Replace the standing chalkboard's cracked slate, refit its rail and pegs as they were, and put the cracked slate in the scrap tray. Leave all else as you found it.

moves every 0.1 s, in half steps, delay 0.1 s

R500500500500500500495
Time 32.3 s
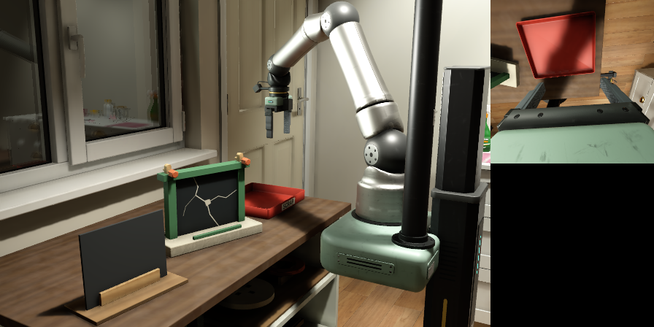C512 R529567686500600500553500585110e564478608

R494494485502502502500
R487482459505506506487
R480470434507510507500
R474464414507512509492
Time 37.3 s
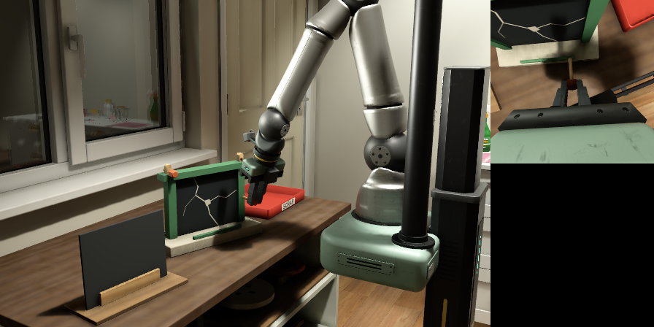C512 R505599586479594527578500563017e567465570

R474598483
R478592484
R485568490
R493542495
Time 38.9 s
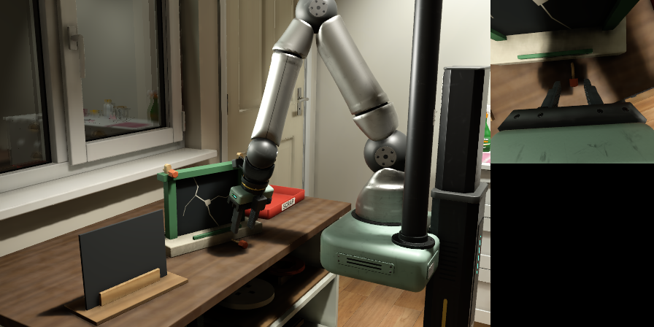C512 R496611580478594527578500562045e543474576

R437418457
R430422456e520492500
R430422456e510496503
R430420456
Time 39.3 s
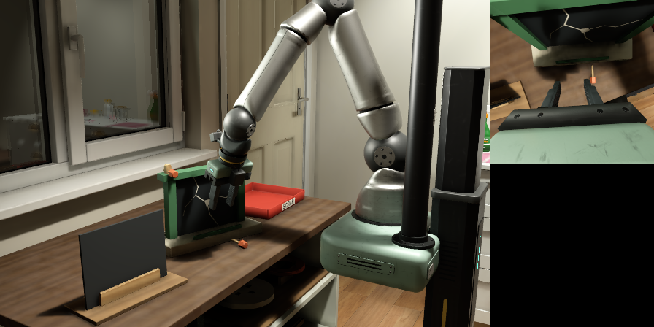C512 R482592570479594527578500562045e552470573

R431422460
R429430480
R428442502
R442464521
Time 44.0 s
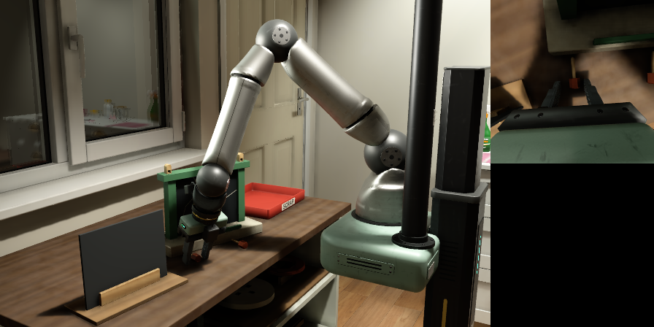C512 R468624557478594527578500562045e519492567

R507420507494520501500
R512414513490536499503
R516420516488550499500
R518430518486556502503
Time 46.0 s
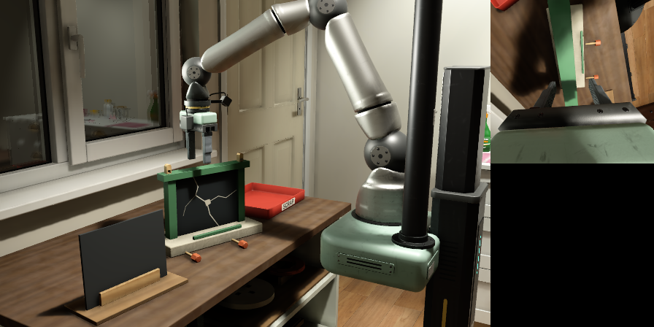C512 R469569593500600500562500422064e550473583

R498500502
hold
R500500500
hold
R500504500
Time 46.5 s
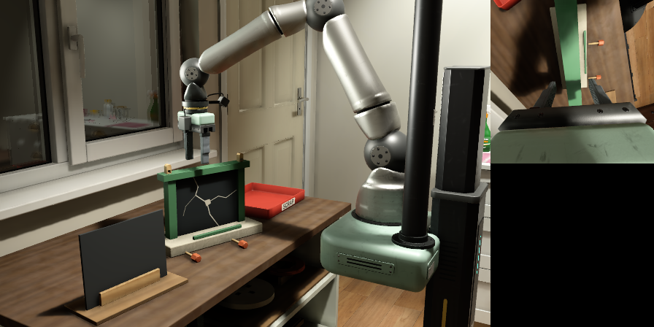C512 R468570595500600500562500422064e549473583

R500518500
R502532498e491508513
R502536498
R502530500
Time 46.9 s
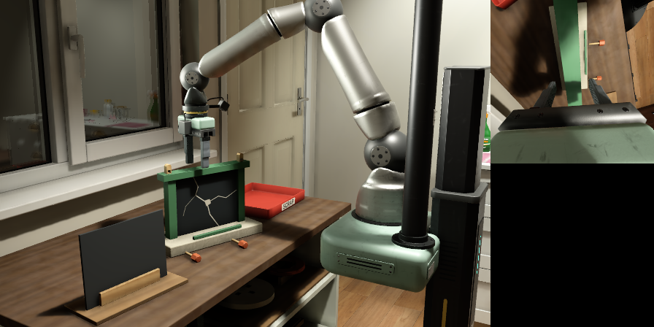C512 R468574594500600500562500422064e548474585

R500518498
hold
hold
R500500500500500500460
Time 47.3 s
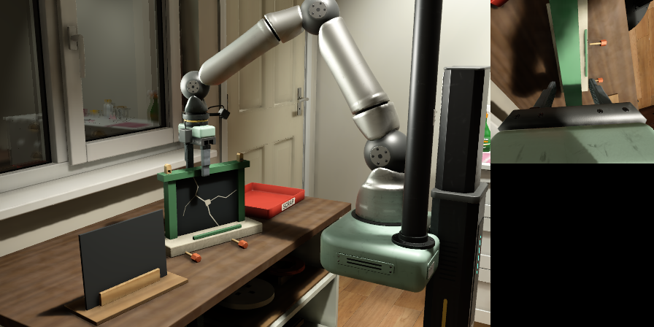C512 R468578594500600500562500422064e546475586

R500500500500500500460
R500500500500500500460
R500500500500500500465
hold
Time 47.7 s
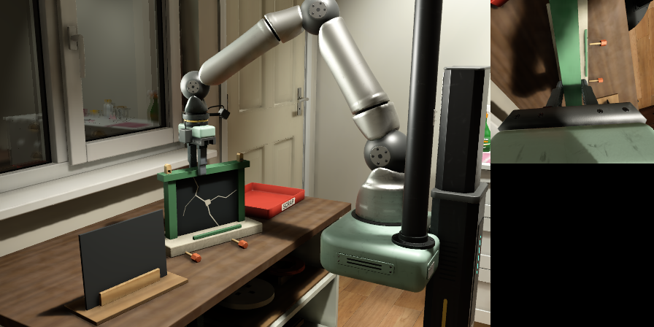C512 R468578594500600500562500422033e546475586

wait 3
R500474500
R500448500
R502438498
R505438491500498500500
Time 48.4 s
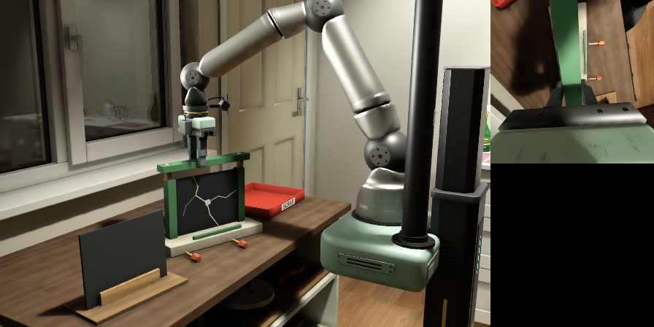C512 R468571594500600500562500422033e549474584

R524456463500494500500
R545476432500488500500
R557492415500484500500
R560502409500484500500
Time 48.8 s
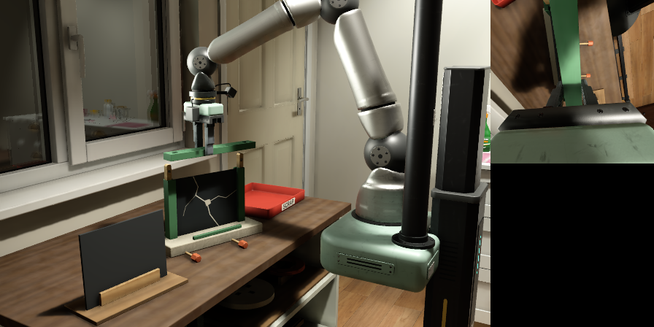C512 R475562584500600500567501426033e556469578

R558518411500484498500
R555536417500484498500
R545560432500486500500
R536580446500488500500
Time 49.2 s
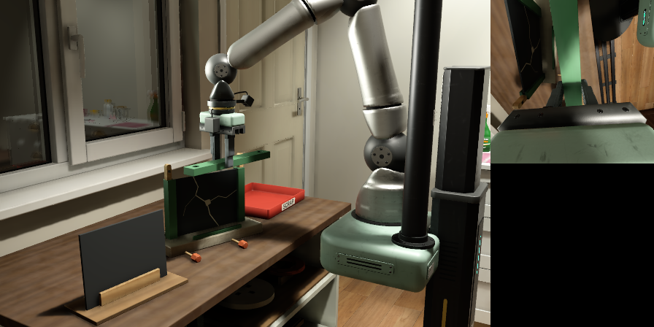C512 R487568564500600501576501435033e566465569

R522598463500492498500
R515604476500494500500e437520527
R510606485e429528526
R511606487498496500500
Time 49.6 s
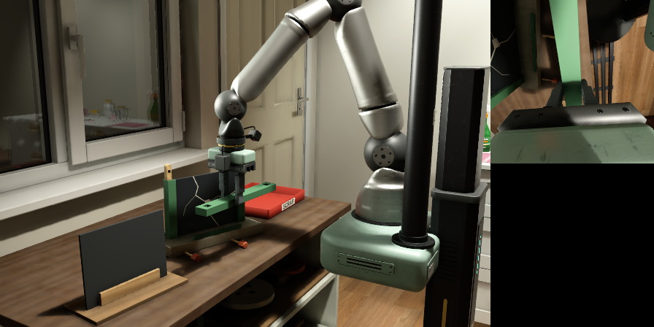C512 R492591557500600501580500440033e557468572

R510608485500494500500
R508604485
R508592485500496500500
R507576489e439536463
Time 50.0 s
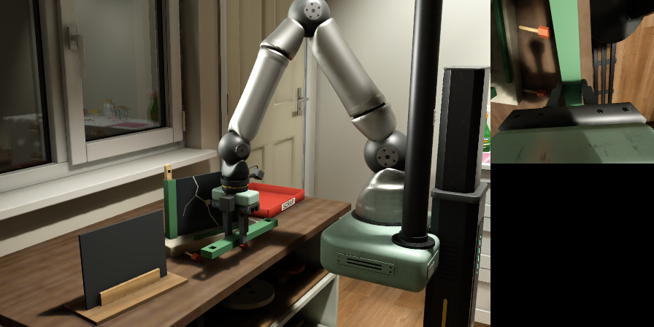C512 R494615553500600501582500442033e538477573

R506552495e461524460
R502530500e479514474
R500514502
R498506500500498500527
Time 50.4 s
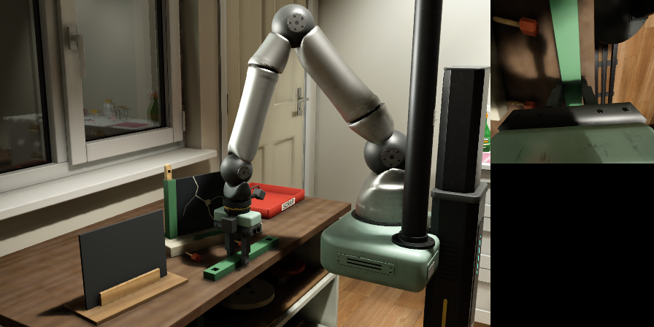C512 R495625553500600500582500443033e528483566

R500502500
R500500500500500500500
hold
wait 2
R500472500
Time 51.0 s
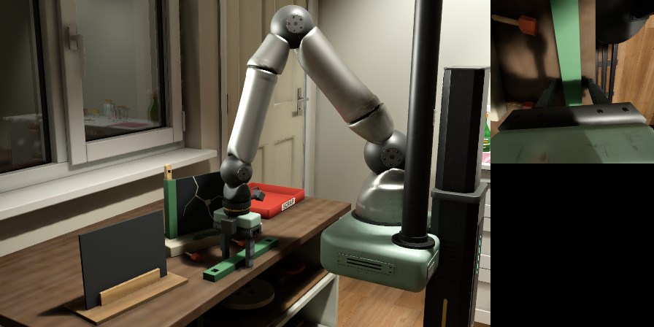C512 R495625553500600500583500444060e528484566

R500442502500502500500
R497418508500508500500
R492404515500514500500
R490396517500518500500
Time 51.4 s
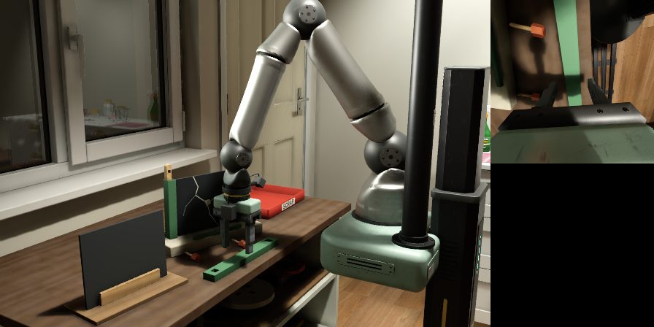C512 R494614553500600500581500441060e537477568

R488396517500518500500
R486396518500518500500
R486398522500518500497
R481406530500518498500
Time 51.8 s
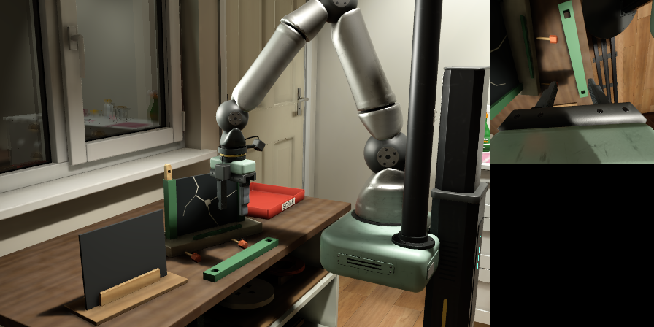C512 R492590557500600500572501431060e556468568

R473416545500516498500
R463440561500512500500
R456466573500508500486
R453488582
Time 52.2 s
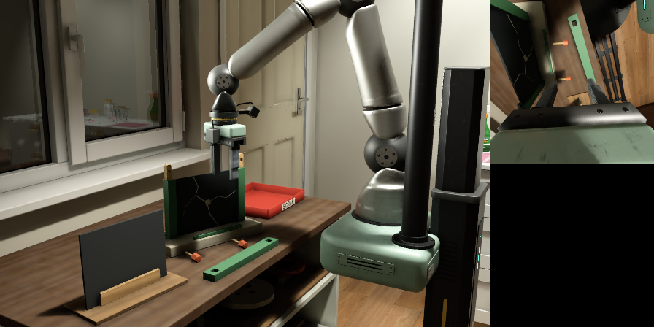C512 R486572567500600500563500423057e563466568

R451502582502500500495
R451510582
R454512576
R462512559
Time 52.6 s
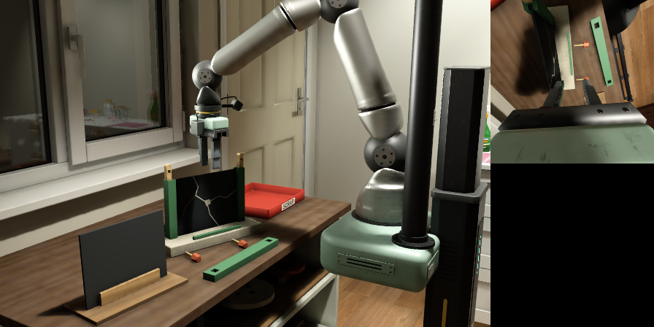C512 R475571585500600501562500422041e554469574

R472512537
R484508522
R493504509
hold
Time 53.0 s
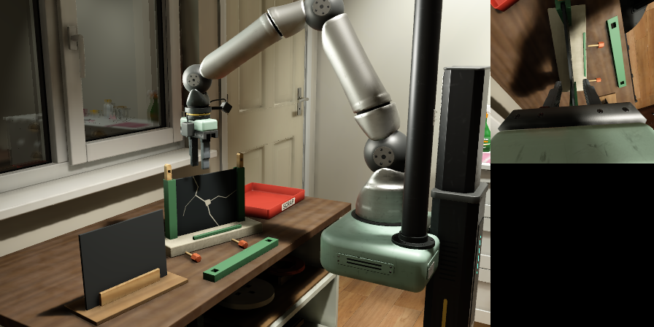C512 R469574595501600501562500422041e548473579

R500500500
hold
hold
R500524500e493506513
R500548500
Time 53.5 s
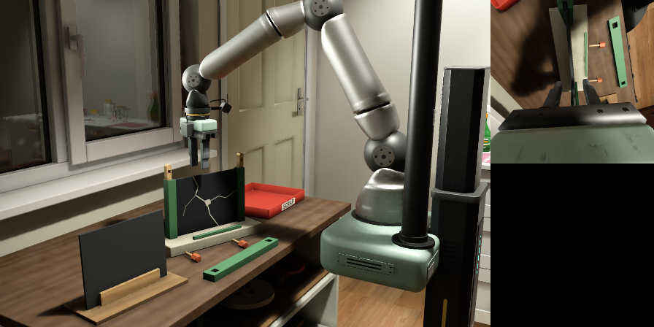C512 R469574595500600501562501422041e547473579

R500554500498500500500
R502546498
R502528500
hold
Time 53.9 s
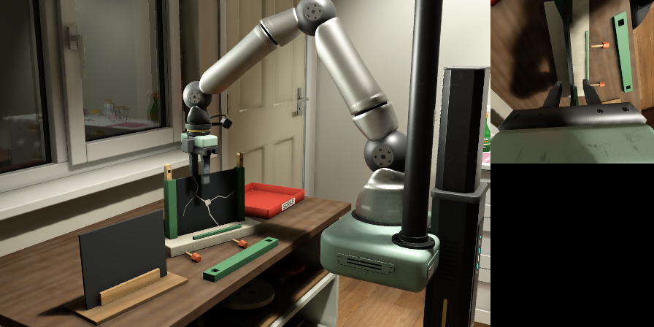C512 R469585595500600500562500422041e543476582

hold
R500498500500500500460
hold
R500500500
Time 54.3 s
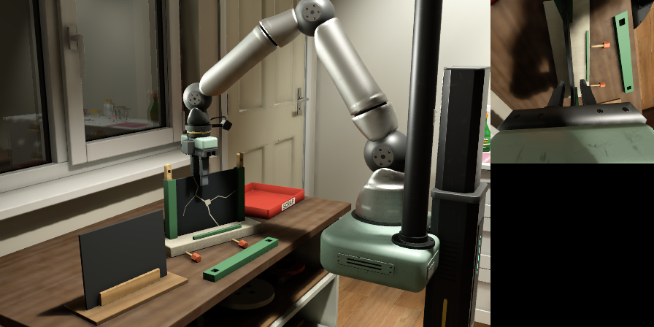C512 R469586595500600500562500422015e543476582

hold
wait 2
R500470500
R500440500
R500418500
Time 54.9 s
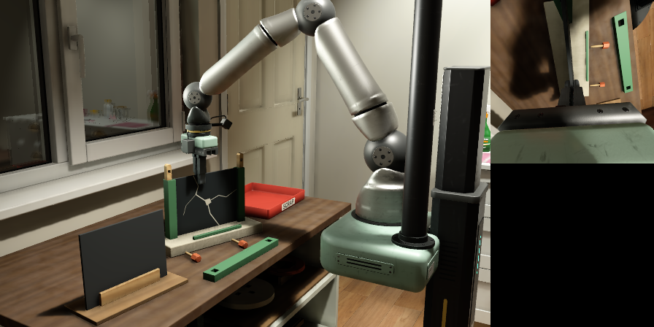C512 R469583595500600500562500422004e544475582

R498410500
R500406500
R500408500
R500406500
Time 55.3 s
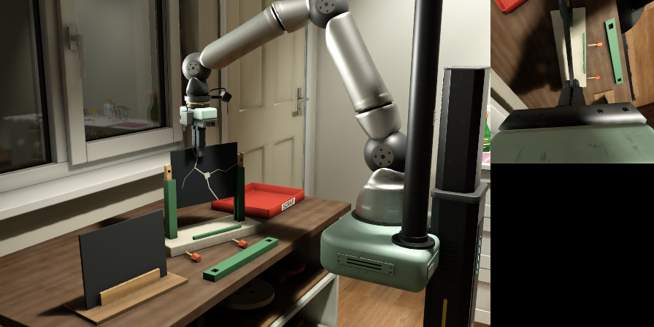C512 R469564595500600500562500422004e551471578

R500406500
R500408500
R500410504
R508418515504498504500
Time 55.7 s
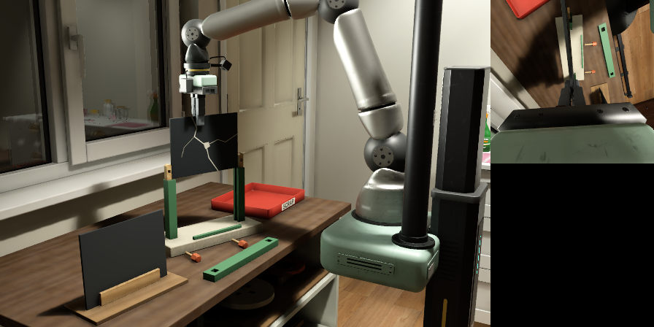C512 R469543595500600500562500422004e556469575

R516438534509496509500
R529490559514492517500
R538540582518490520500
R543560592521488522500
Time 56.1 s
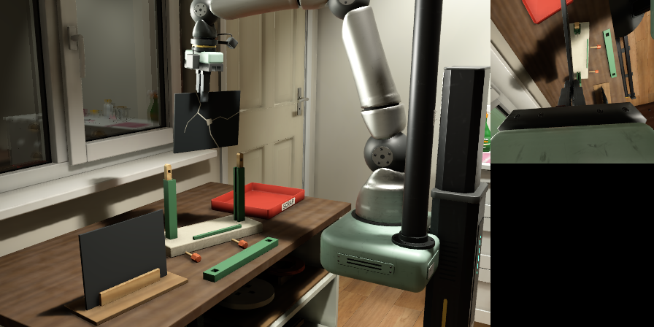C512 R473531603492600506565510424004e564466573

R543562590521488524500
R545562590519488524500
R545562590519488522500
R543562590518490520500
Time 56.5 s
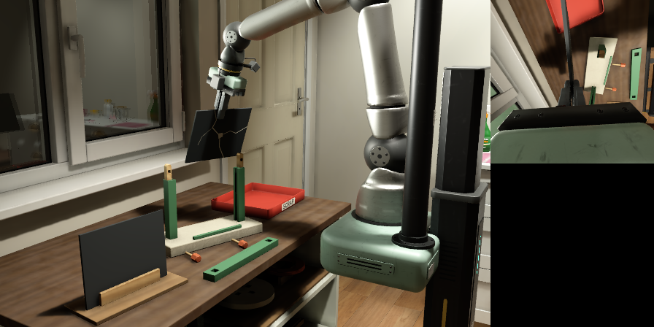C512 R482545623474594520568533434004e574464570

R542562588518490520500
R542558584516490518500
R539554580514492517500
R536548570514494513500
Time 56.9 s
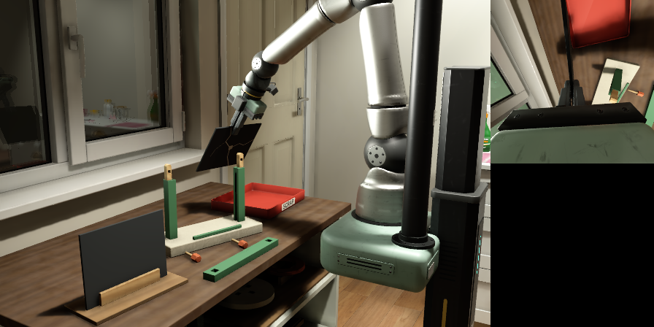C512 R492559642457586529566551445004e576464573

R531542559511494511500
R526536549509494509500e510508553
R526532549509496509500e521510560
R525530545509496509500e525514560
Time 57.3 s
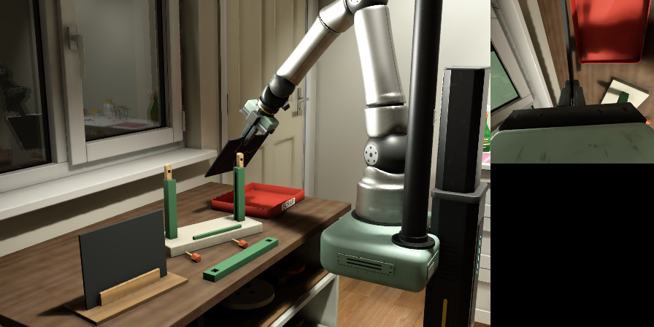C512 R499569656449579534563561453004e575466583

R523528542507496507500e531518563
R521526542507496507500e542522568
R521528542507494507500
R526540547507494509500
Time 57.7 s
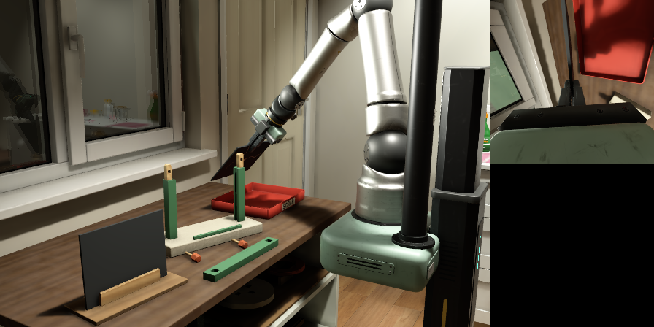C512 R504575666443574536561567458004e583470597

R529552557509494511500
R526554549511496509500
R515548526
R505532507
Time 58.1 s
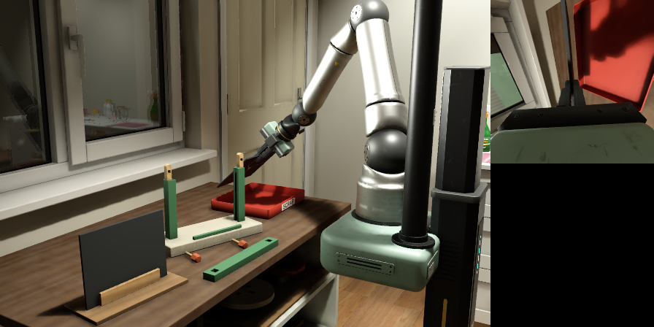C512 R510586677436567538557574465004e583476611

R500516502
hold
R500500500
hold
